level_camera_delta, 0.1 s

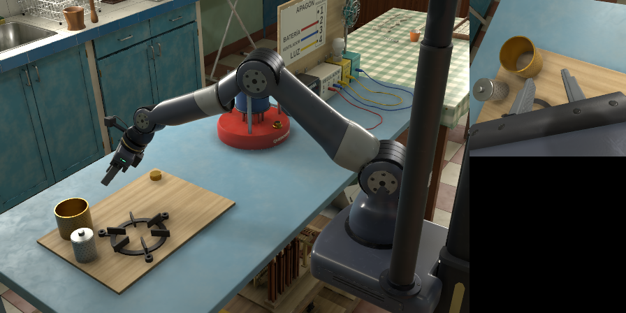R -381 818 1286, -62 78 4, 6 0 100, 45. Base. Camera 970, -2 51 86, 100 4 0

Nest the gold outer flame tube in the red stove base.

R469510463500494502500 B500500500
